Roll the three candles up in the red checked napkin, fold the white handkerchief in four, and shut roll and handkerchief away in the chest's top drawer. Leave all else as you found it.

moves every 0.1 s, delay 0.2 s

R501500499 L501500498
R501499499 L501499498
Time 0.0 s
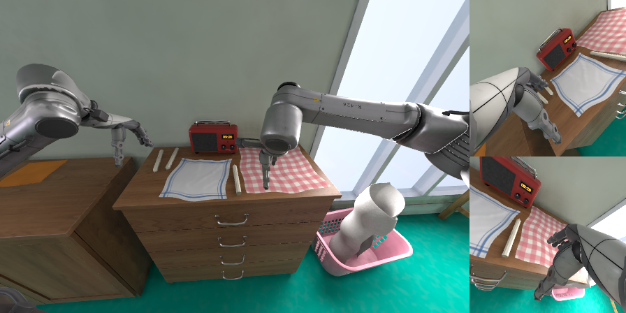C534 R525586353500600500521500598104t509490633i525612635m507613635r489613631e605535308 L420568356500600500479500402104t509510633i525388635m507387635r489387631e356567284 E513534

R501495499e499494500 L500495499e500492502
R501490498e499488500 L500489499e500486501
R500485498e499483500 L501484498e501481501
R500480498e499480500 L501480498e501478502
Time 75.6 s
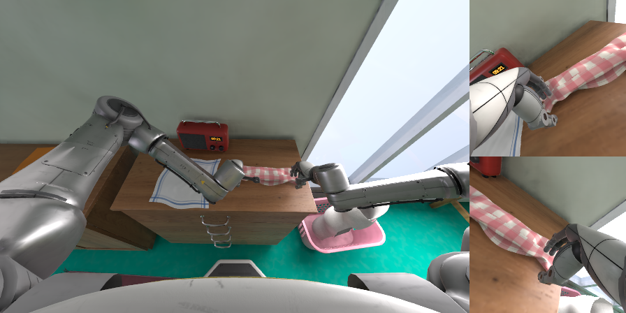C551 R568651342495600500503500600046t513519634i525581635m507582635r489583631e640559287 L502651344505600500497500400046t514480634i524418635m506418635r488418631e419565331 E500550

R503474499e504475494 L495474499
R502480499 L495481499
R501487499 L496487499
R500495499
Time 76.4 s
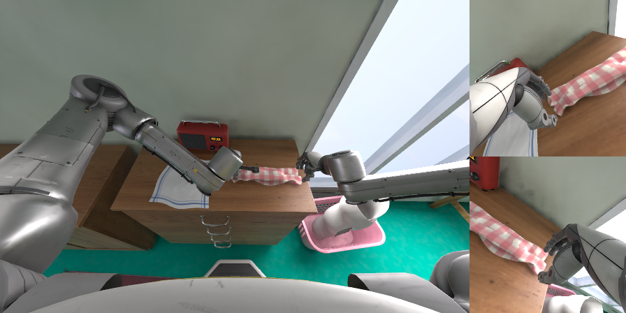C551 R570640342495600500502500600046t513519634i525581635m507582635r489583631e643549283 L501640343505600499497500400046t514480634i524418635m506418635r488418631e416555331 E500550

hold
B498502500
B491508499
B481517498
R497499496 B470527498
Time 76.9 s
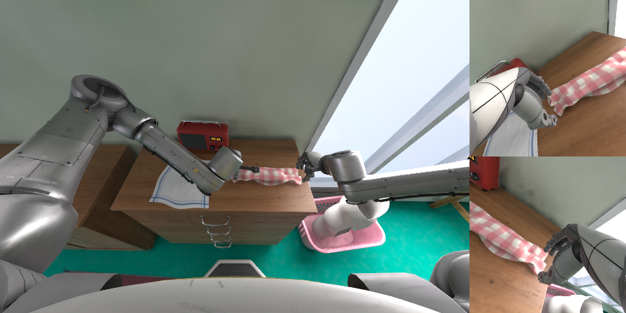C551 R569640342495600500502500600046t513519634i525581635m507582635r489583631e641549282 L500640343505600499497499400046t514480634i524418635m506418635r488418631e415555330 E500550

B463534498
B459538498
B457540498
B458539497
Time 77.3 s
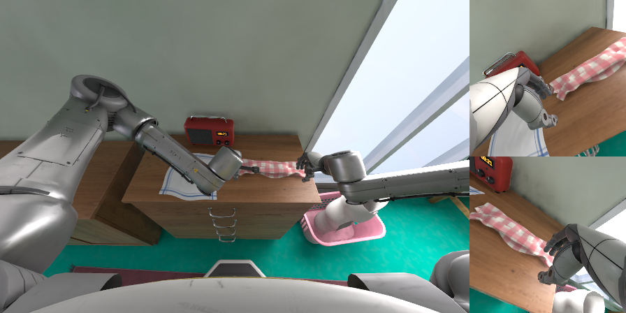C551 R570640342495600500502500600046t513519634i525581635m507582635r489583631e641549282 L501640344505600500497500400046t514480634i524418635m506418635r488418631e415555330 E500550

B461536497
B467530498
B475522499
B486513499
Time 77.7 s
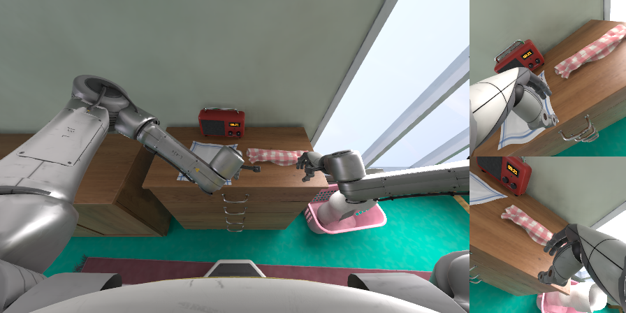C551 R571640343495600500502500600046t513519634i525581635m507582635r489583631e643549283 L502641345505600499497500400046t514480634i524418635m506418635r488418631e417555331 E500550

hold
hold
hold
hold
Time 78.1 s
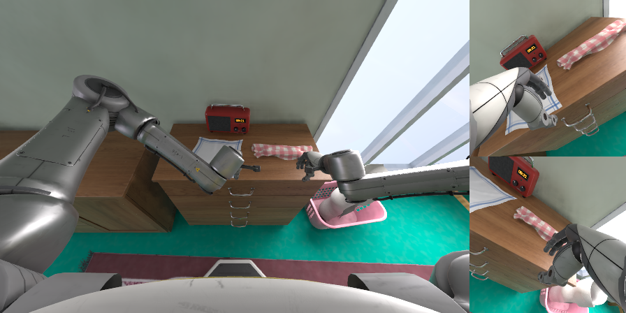C551 R571640344495600500503500600046t513519634i525581635m507582635r489583631e644549286 L502641346505600500497500400046t514480634i524418635m506418635r488418631e419556334 E500550

hold
hold
hold
hold
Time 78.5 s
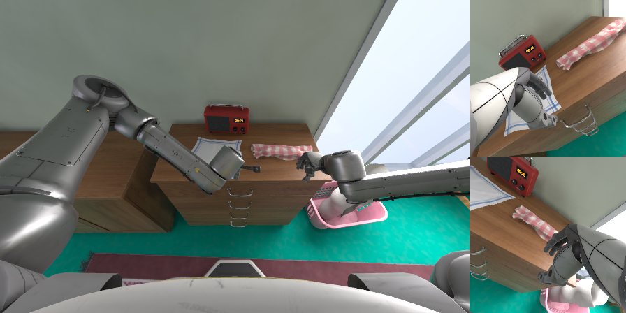C551 R571640343495600500502500600046t513519634i525581635m507582635r489583631e644549284 L502640344505600500497500400046t514480634i524418635m506418635r488418631e418555333 E500550

hold
hold
R493500501 L495500501
R487500505 L489501505
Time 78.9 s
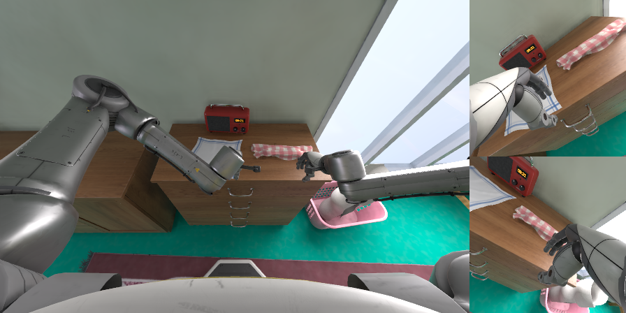C551 R571641343495600500502500600046t513519634i525581635m507582635r489583631e644549284 L502641345505600499497499400046t514480634i524418635m506418635r488418631e418555332 E500550

R477501511 L482502512
R468502516500501500500 L476502517500501500500
R460502520e473510540 L470502522e472488491
R456501522500501499500e467509543 L466502524500501500500e471487490
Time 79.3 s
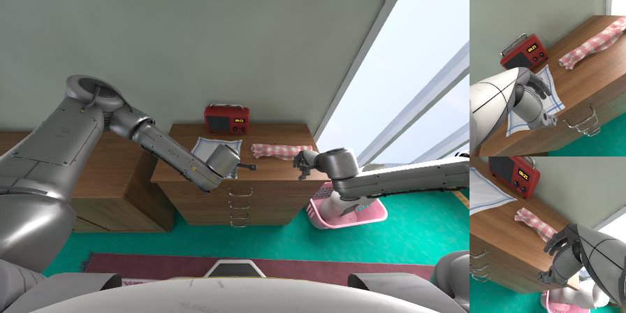C551 R564641347494600500503501600046t513519634i525581635m507582635r489583631e638553293 L496641349505600500497500400046t514480634i524418635m506418635r488418631e411554331 E500550

R454501523501501499500e464509542 L465502526e471489488
R453502523501502500500e461509540 L465502526501502500500e473490488
R453502523e459508537 L465502525e474491488
R454501523501501500500e458507533 L465501525e475491486
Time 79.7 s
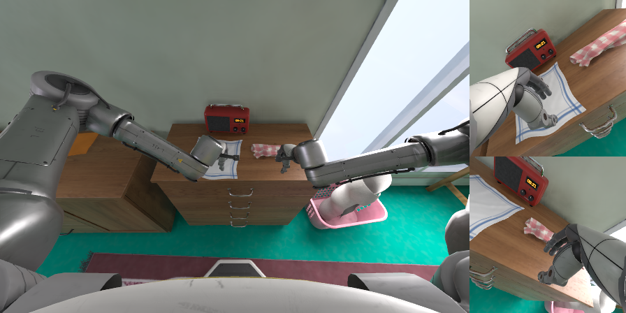C551 R546641356495600500505500600046t513519634i525581635m507582635r489583631e624557310 L483642359505600499495499400046t514480634i524418635m506418635r488418631e399550325 E500550

R454501523501501499500e457508530 L465502525500501500500e478491487
R454502523501501500500e456505528 L466502526e480492490
R454502523501501500500 L466501526500501500500e485493490
R454501524501501500500 L466501526e487493491
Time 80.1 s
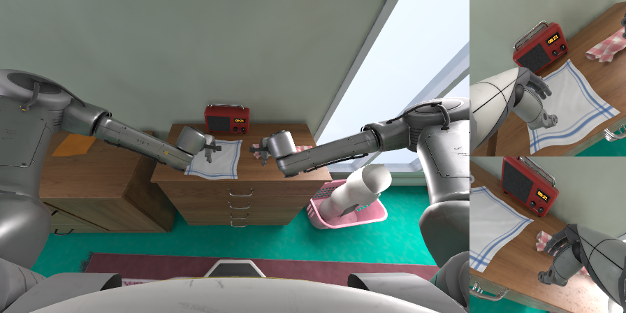C551 R526642366496600500507501600046t513519634i525581635m507582635r489583631e605561323 L468642370504600499493499400046t514480634i524418635m506418635r488418631e390547320 E500550

R455502523501501500500 L466502525501501500500e489495492
R458504522501502500500 L468504524e490498493
R466508520 L474508521501501500500e496503497
R474514517 L481514518e499507500
